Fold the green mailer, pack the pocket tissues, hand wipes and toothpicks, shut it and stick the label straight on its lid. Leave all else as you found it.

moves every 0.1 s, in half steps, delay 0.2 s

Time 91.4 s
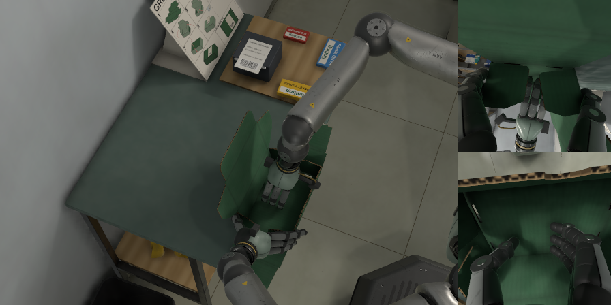C560 R519885444488599501460496409052t500464645i523533646m500534646r477533647e574783492 L509879419533558574409499541126t500582640i523420642m500416640r477401631e522793310

Lt500491504i500512505m500508504r500505503
Lt500490504i500514505m500507504r500506503
Lt500482506i500521506m500513507r500513506
L505502506t500479505i500522505m500515506r500514506
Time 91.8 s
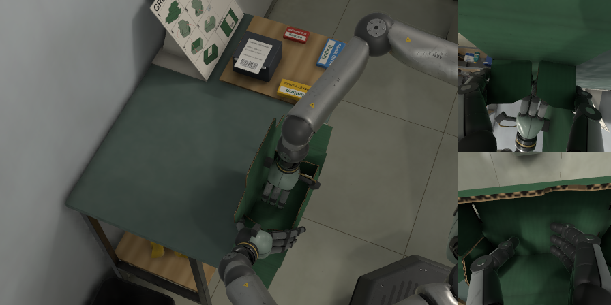C560 R519885444488599501460496409052t500464645i523533646m500534646r477533647e574783492 L509878419533558575409500540126t500572645i523424644m500422643r477408636e522793309

Ri500510502 L505508506i500522505
L505512506i500522505
Li500523506r500503502
Rt500502500i500510502 Lt500483504m500513504r500501501
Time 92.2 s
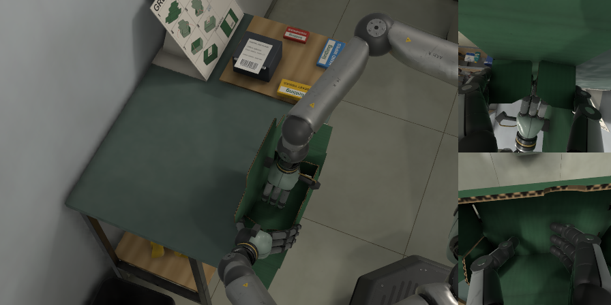C560 R519885444488599501460496409052t500464645i523533646m500534646r477533647e574783492 L509878419533557575409500541126t500571645i523425645m500423644r477422642e522793309

Lt500484504i500522505m500511504
L504510505t500485504m500510504
R503512502t500503500i500509503m500499500 Lt500488504i500517505m500508504
R505486504 Lt500491503i500515504m500506502r500500501
R507456508499502504500i500508503 Li500517505m500507503
